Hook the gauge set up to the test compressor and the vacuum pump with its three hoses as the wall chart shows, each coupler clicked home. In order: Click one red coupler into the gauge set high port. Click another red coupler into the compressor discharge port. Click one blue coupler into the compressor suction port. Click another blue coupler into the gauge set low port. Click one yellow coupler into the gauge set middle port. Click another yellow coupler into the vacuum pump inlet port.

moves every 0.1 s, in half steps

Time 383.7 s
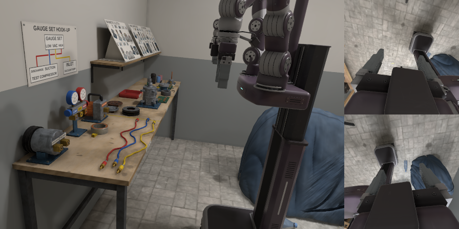C518 R571533642500600500511500599094e611436603 L542532442500600500510500600094e586441483

L502498501
B503501500
R502498501 B510504500
L498500499 B519509499
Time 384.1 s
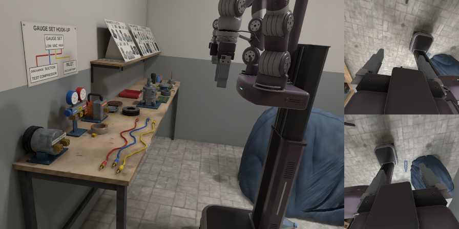C518 R569533641500600500511500599094e609436603 L541532442500600500510500600094e584441482

B528513499
B537517499
B545520498
B551523498
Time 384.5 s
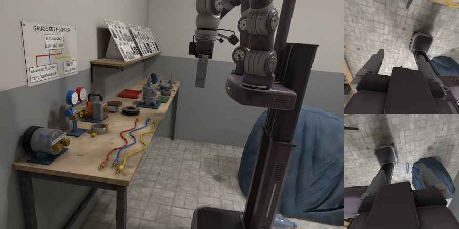C518 R551533635500600500512500599094e593436598 L521532436500600500510500599094e568441477

B556525498
B559527498
B561528497
R498500499 B561527497
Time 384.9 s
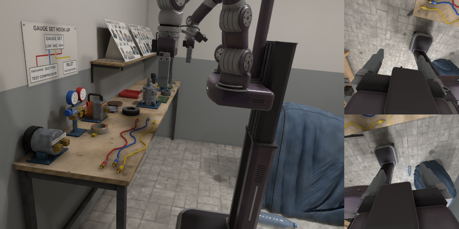C518 R525533627500600500512500599094e567436589 L493532428500600500511500599094e541441469

B562527498
B558526498
B554525498
B548522498
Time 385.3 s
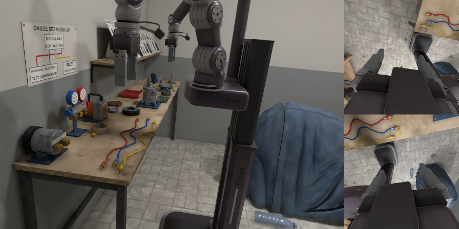C518 R499534619500600500513500599094e541436581 L466533420501600500512500599094e514441461

B541518499
B534515499
B525511499
B515507499
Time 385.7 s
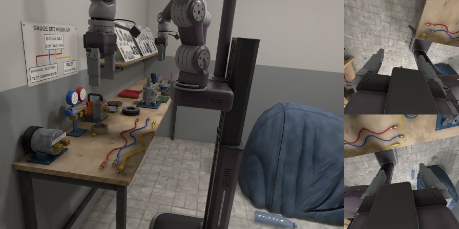C518 R486533615500600501513499599094e526436576 L453533416501600500512500599094e499441456

hold
hold
hold
hold
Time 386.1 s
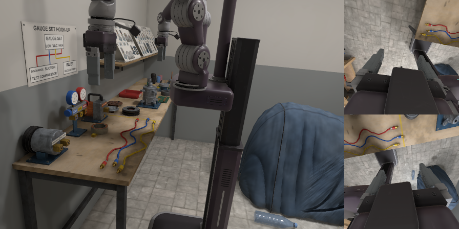C518 R486533615500600500513500599094e524436575 L453532416500600500512500599094e497441456

hold
hold
hold
hold
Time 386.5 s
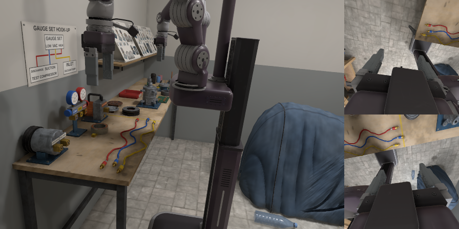C518 R485534615500600500513500599094e524436576 L452532416500600500512500599094e497441456

hold
hold
R500506500e500506500 L500506500e500506500
R500516500e500516500 L500516500e500516500
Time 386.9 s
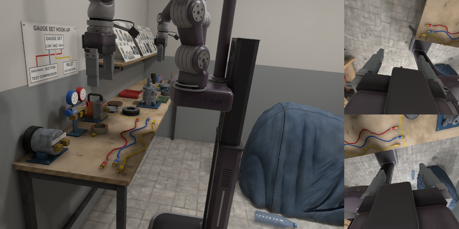C518 R485534615500600500513500599094e524436576 L452533416500600500512500599094e497441456

R500526500e500528500 L500526502e500528502
R502536501e500538500 L502534501e500536500
R502546501e499542502 L502544501e498542499
R502550501e495542505 L502550500e497544497
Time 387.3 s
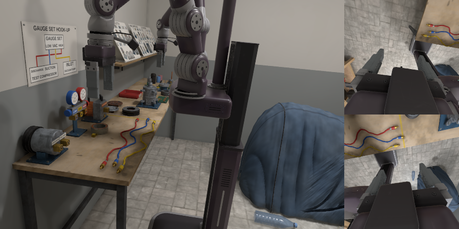C518 R485544615500600500513500599094e524444576 L452542416501600500512500599094e496449455

R502548500e497542503 L500548500e498544499
R500542500e500542500 L500542500e500542500
R500540500e500542500 L502540501e500542500
R502540501e500542500 L502540501e500540500
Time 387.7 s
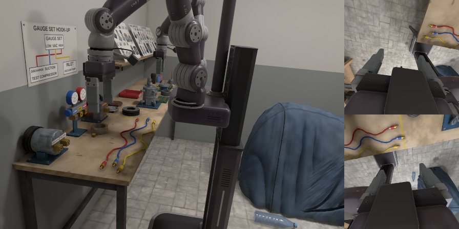C518 R485553615500600500513500599094e523453577 L452552416500600500512500599094e496458455

R502538501e502542500 L502538500e500540500
R500538502e502542500 L502538500e500542500
R500542500e500542500 L500540500e500542500
R502540500e500540500 L500538502e500540502
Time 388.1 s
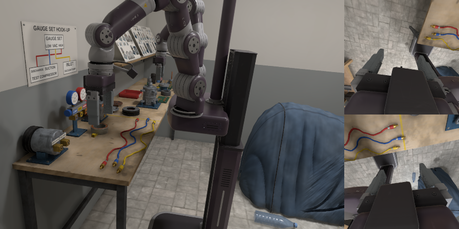C518 R485562615500600500513500599094e523462577 L452561416500600500512500599094e496467455

R502538500e500540500 L502538501e500540502
R502538501e500540500 L502538500e500540500
R502540501e500540500 L500538500e500542500
R500540500e500542500 L500540500e500542500
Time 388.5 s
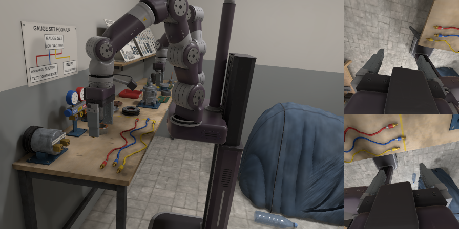C518 R486570615500600500513500599094e523471577 L452569416500600500512500599094e496476455

R500540500e500542500 L502540501e500542500
R502538500e502542500 L502538501e500540502
R502540501e500542500 L502538500e500540500
R502538501e500540500 L502538500e500540500
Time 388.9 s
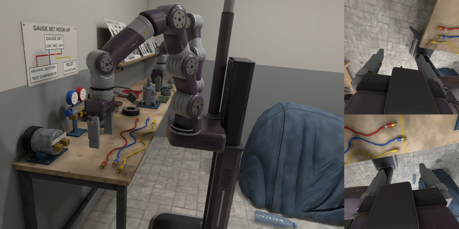C518 R485580615500600500513500599094e523480576 L452579416500600500512500599094e496485455

R500530500e503540497 L500530500e503540503
R500520500e507532494 L500518502e505532505
R502510500e503518497 L502510501
hold
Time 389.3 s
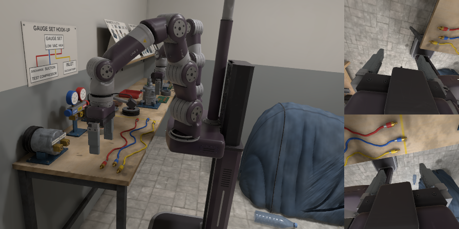C518 R485584615500600500513500599094e524486575 L452583416500600500512500599094e497491456

hold
hold
hold
R498504500500506502460 L498504509500494502460
R492508500501514504460 L496508517500484502460
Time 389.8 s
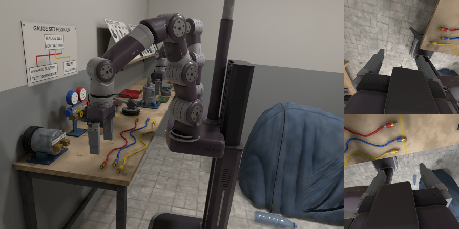C518 R485584615500600501515499599086e524486576 L452583417500600500510500599077e497491456

R487512499501524504460 L495512528500476502460
R483516498501530506479 L492514535499470504480
R481518499502532508500 L491516537500466506500
R481520499502534508500 L489518540500466506500
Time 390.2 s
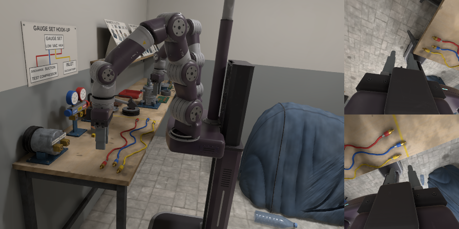C518 R482587615496600502532499595034e522487577 L450586423498600500492500600034e497491459

R481518499502534508500 L491518539500466506500
R479518499504534507500 L491518539500464506500
R479518499503534505500 L491518537500464506500
R481518499503534505500 L491520537499466504500
